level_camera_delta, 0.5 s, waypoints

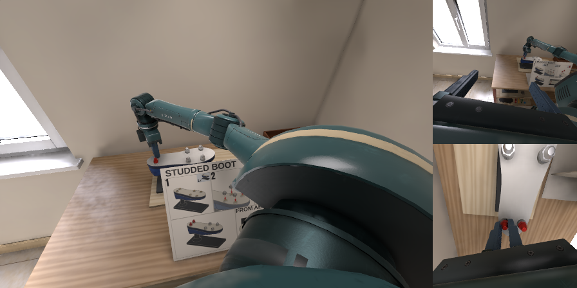R -240 457 528, -1 100 -1, 50 -1 -87, 15. L -374 32 -199, -15 45 88, 99 13 11, 110. Base. Head -54 38. Camera 633, 0 62 79, 100 0 0

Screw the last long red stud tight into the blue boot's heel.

R500500500500501500513 B500500500
